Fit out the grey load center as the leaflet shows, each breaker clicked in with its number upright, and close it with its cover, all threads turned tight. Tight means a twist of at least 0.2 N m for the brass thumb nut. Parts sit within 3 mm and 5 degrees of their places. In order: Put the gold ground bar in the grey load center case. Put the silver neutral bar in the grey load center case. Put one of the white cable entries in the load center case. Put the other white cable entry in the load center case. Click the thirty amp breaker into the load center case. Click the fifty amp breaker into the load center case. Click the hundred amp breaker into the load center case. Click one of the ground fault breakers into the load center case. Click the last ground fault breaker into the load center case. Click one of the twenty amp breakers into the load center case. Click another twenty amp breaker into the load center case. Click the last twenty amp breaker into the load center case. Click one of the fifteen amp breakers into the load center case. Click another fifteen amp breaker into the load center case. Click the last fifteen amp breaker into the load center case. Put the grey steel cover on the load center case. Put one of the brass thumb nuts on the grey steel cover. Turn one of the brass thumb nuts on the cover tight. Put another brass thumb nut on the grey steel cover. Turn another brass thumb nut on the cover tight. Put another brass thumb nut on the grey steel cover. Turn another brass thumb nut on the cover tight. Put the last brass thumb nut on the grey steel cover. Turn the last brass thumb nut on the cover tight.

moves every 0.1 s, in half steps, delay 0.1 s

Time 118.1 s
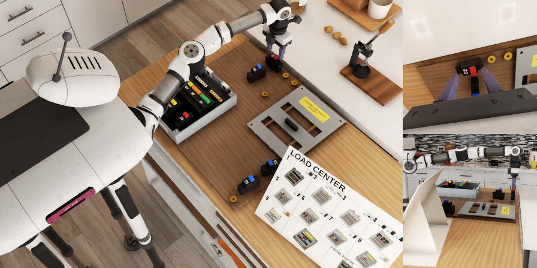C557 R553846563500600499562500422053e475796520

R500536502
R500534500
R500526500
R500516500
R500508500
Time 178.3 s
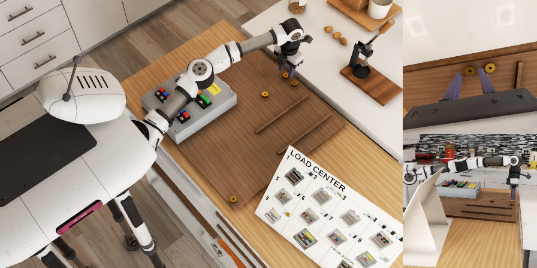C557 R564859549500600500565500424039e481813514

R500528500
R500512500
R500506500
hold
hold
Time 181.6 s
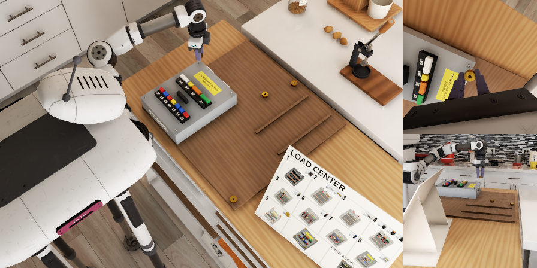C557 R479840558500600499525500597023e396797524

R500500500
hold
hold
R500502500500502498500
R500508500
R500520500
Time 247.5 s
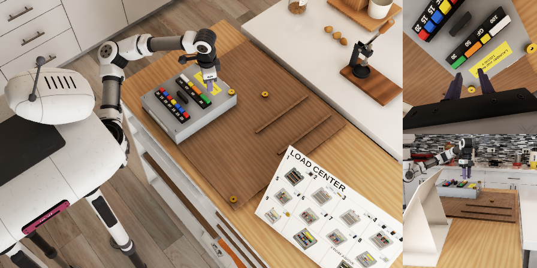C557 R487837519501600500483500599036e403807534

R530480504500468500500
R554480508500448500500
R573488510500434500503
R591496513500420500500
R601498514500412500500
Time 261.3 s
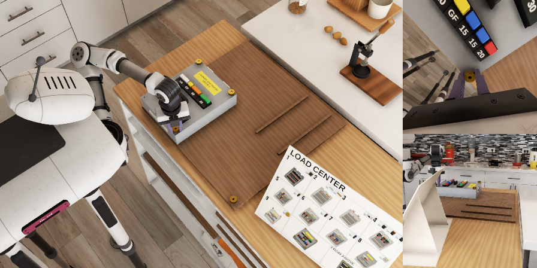C557 R456850479500600500599500513023e381800528

R500500500500624500500e521540518
R500500500500624500500e506512504
R500500500500624500500e502504502
R498500500500624500500e502502500
R498500500500624500500e500500500
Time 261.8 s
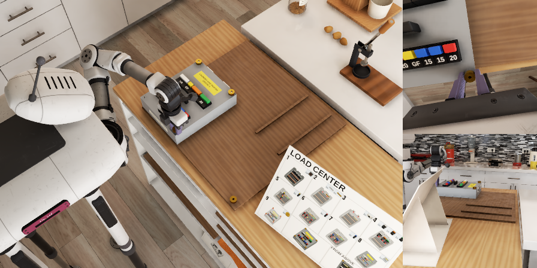C557 R456850479500600499558499418023e386809533

R498500500500624500500e500500500
R498500500502624500500e502500500
R498500502502624500500e500500500
R498500502502624500500e498500500
R498500502502624500500e498496498
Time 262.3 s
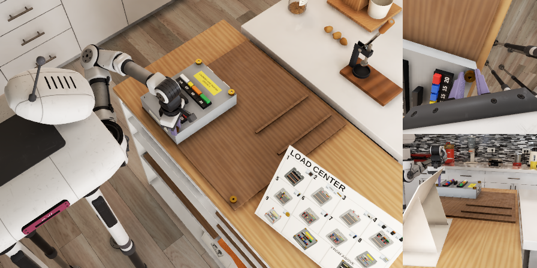C557 R456850478500600499464499407023e386810533

R498500502502624500500e496494498
R498500502502624500500e494490496
R498500504502624500500e500502500
R500500504502624500500e504506502
R500500504502624500500e504504502
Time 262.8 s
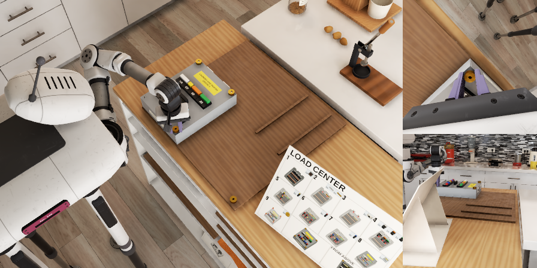C557 R456850478500600499400500499023e386809533

R500500504502624500500e498498500
R500500504502624500500e496494498
R500500504502624500500e496492496
R502500502502624498500e496494498
R502500502502624498500e506512504
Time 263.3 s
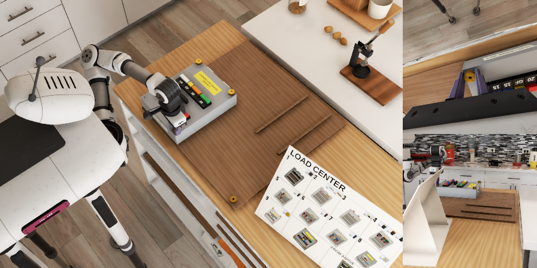C557 R456850478500600500453500588023e386810533

R502500502502616500510
R502500502500576500500
hold
hold
hold
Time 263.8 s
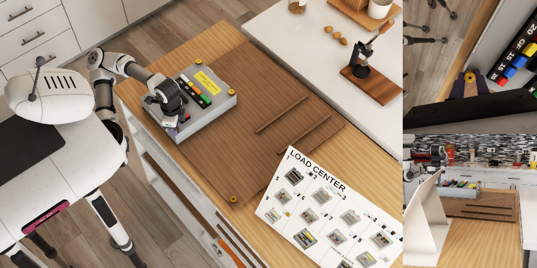C557 R456850479500600500518500598023e390816535

hold
hold
hold
hold
hold
R500498500500452500500e477460486
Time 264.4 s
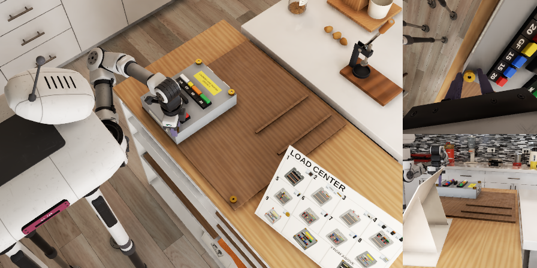C557 R456850479500600500518500598033e390816535

R500498500500404500500
R498498500500378500500
R500500500500376500500e457420461
R500502500500376500500e474450474
R500500500500376500500e492486493
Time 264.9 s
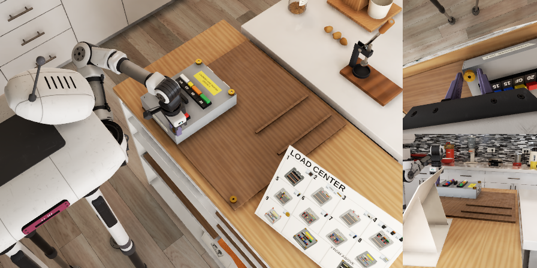C557 R456850479500600500445500584033e382801529

R500500500498376498500e502510504
R500500500500376498500e502506504
R500500500500376500500e502504502
R500500500500376500500e502502502
R500500500498376500500e500502500
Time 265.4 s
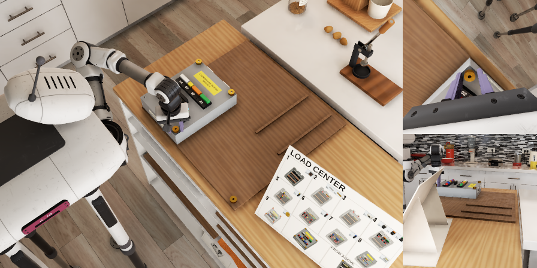C557 R456850479500600500400500490033e381799528

R500500500500376498500e498500500
R500500500500376500500e498498498
R500500500500376500500e496496498
R500500500498376500500e496494496
R500500500500376498500e500504502
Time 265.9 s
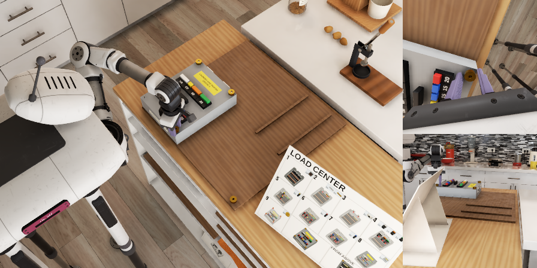C557 R456850479500600500473500404033e381799528

R500500500500376500500e504508504
R500500500500376500500e502506502
R500500500500376500500e500500500
R500500500500376500500e498498500
R500500500500376500500e498494498
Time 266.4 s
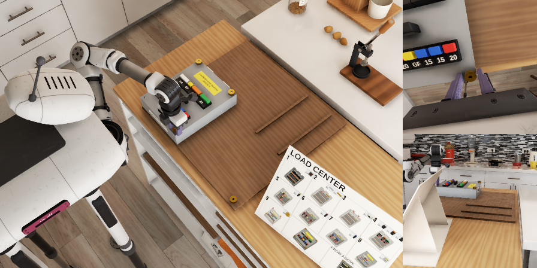C557 R456850479500600500573500431033e381800528

R500500500500376500500e498496498
R500500500500376500500e500500500
R500500500500384498467e489480487
R500500500500424500500
R500500500500468500500
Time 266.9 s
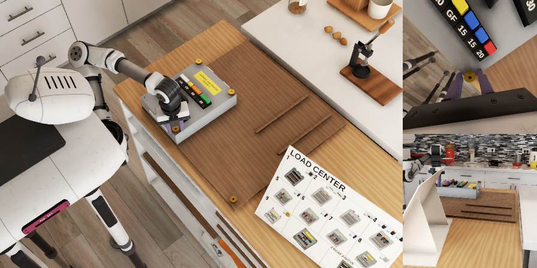C557 R456850479500600500596500528033e380798527

hold
R500500500
hold
R500500500500510500500
R500500500500550500500
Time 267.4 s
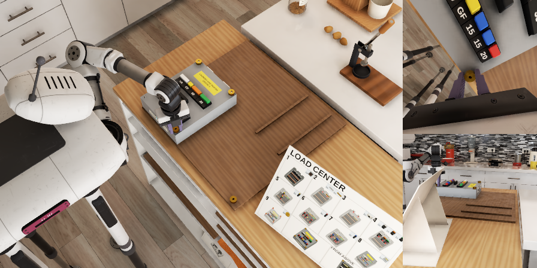C557 R456850479500600500594500534023e379795526

R500500500500594500500e531566536
R500500500500618500500
R500500500500622500500e530556526
R500500500500624500500e511520509
R500500500500624500500e508512505
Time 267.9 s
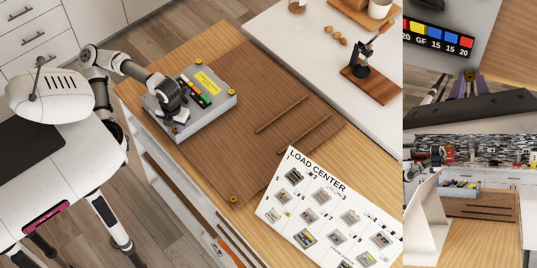C557 R456850479500600499587500451023e385808532

R500500500500624500500e506510504
R498500500500624500500e502506502
R498500500502624500500e500498500
R498500500502624500500e500496498
R498500502500624500500e496494496
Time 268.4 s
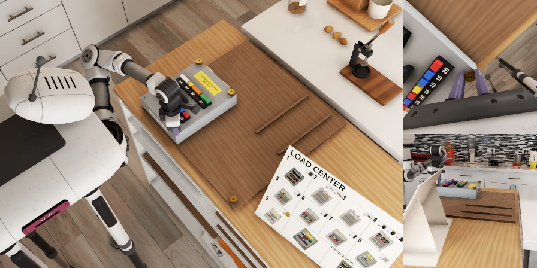C557 R456850478500600500496500400023e386810533

R498500502500624500500e496494496
R498500502502624500500e498494498
R498500502502624500500e498498500
R498498502502624500500e500500500
R500498502502624500500e500500500
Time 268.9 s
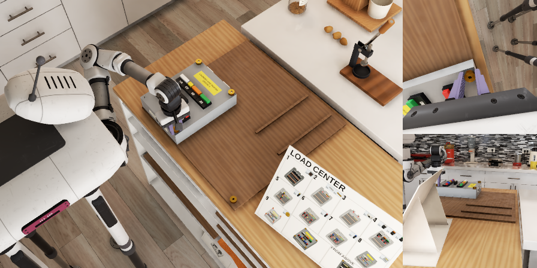C557 R456850478500600499410500457023e386809533

R500498502502624500500e502502502
R500498502502624500500e500500502
R500498502502624500500e498496500
R500498502502624500500e500498500
R500498502502624500500e498498500
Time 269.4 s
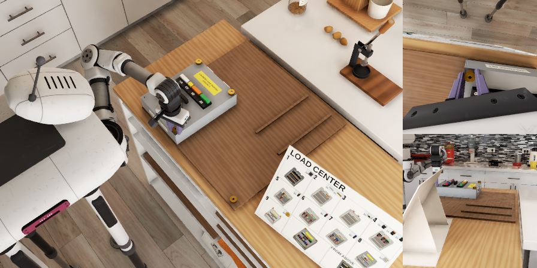C557 R456850478500600500420500560023e387810533

R500498502502624500500e498498500
R502498502502624500500e496494500
R502498502502616500510e509516509
R502498502500576498500
R502498502500532500500
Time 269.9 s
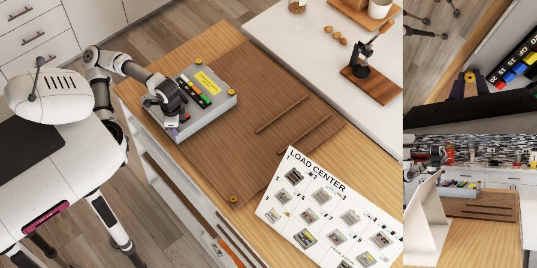C557 R456850479500600500504500600023e387811534

hold
hold
hold
R498500498500492498500
R498500498500452500500e477464486
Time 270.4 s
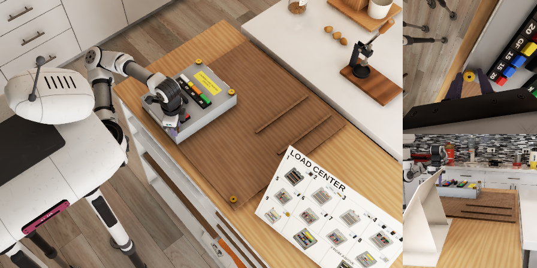C557 R456850479500600500518500598033e389813534

R500500500500406500500
R500500502500380500500e457418463
R500500500500376498500e470446474
R500500500500376500500e489478489
R500500500498376500500e500500498
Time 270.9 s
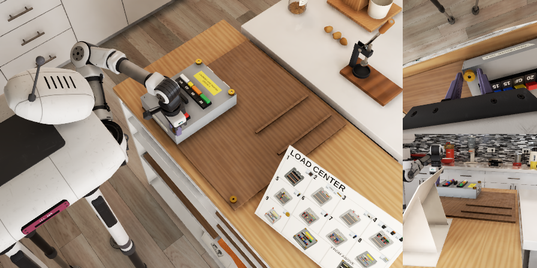C557 R456850479500600501437500577033e381800528

R500500500498376500500e500502500
R500500500500376498500e498500500
R500500500500376500500e498498500
R500500500500376500500e498498500
R500500500498376500500e500502500
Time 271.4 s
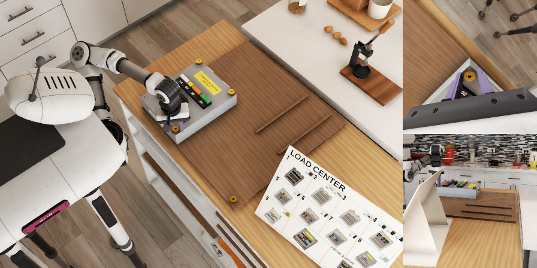C557 R456850479499600500402499479033e381799528

R500500500500376498500e500504502
R500500500500376500500e500504502
R500500500500376500500e502504502
R500500500500376500500e500500500
R500498500500376498500e498498498
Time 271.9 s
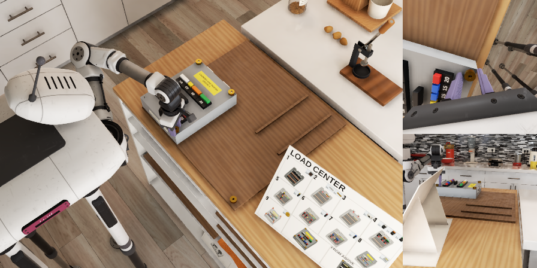C557 R456850479500600500473500404033e381800528

R500500500500376500500e496496498
R500500500498376500500e498498498
R500500500500376500500e500500500
R500500500500376500500e502502502
R500500500500376500500e502504502
